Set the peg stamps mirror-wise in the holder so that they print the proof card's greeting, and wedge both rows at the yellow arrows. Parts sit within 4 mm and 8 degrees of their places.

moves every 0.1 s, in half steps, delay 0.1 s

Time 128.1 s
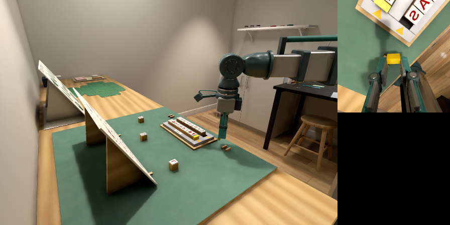C522 R545575388500600500539500592021e570518383

R452504531500584500500
R465506522500560500500
R480506513502534501500
hold
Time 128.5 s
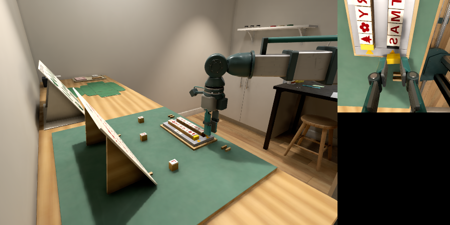C522 R536576394500600500580500559021e560519389

hold
R500500500500502500500
hold
hold
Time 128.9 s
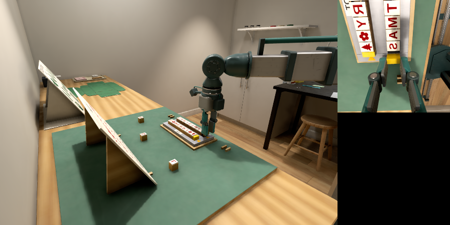C522 R536576395500600500583500556021e560519389

R499502502
R499506504
R496508507
R496510507
R496512507
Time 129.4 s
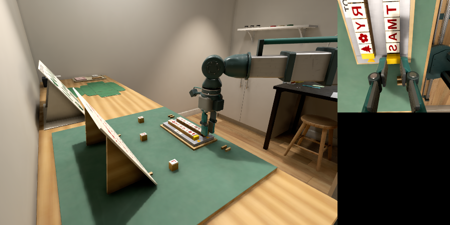C522 R535577395500600500583500556021e560519389

R499514504
R499514502
R499514502
hold
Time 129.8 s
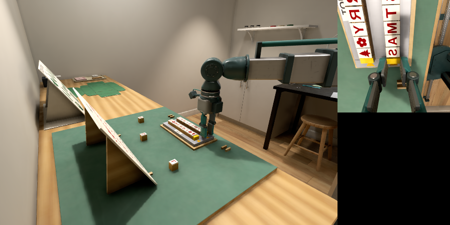C522 R535580396500600500583500556021e559521390

R500506500500500500511
R500504500
hold
hold
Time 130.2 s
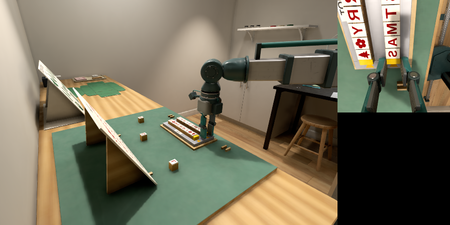C522 R535581396500600500583500556027e559522390

hold
hold
R500484500
R500462500
R501424496
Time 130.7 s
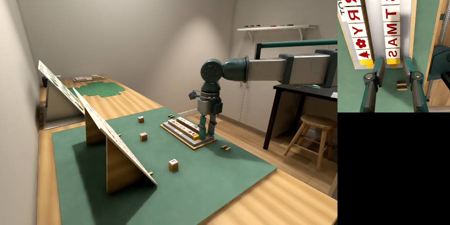C522 R535579396500600500583500556032e559522390

R501390488500500500540
R508366465500500500540
R512358439500500500540
R519374408500500500540
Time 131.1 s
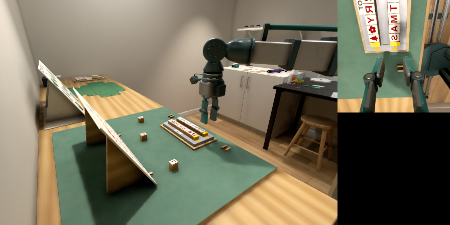C522 R535561393500600500583500556035e559509388

R525398386500500500540
R528436375498500499540
R527466379498500499532
R521488400
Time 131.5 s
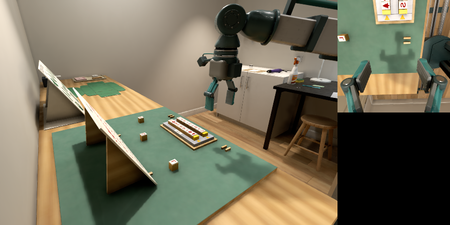C522 R539546375500600500583500556085e563494374

R516496428
R509500459
hold
hold
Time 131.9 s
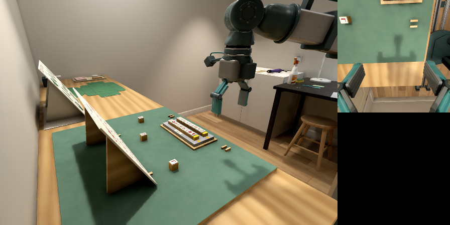C522 R542545363500600500583500556096e566493363

hold
hold
hold
hold
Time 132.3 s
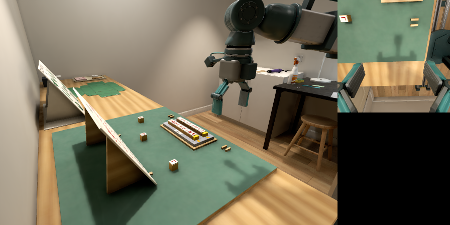C522 R542545363500600500583500556096e566493363

hold
hold
hold
hold
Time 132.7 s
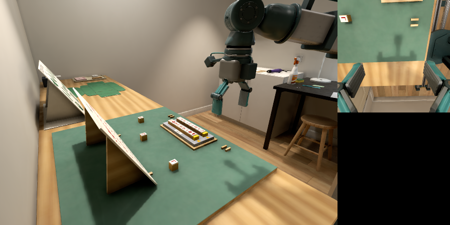C522 R542545363500600500583500556096e566493363

done
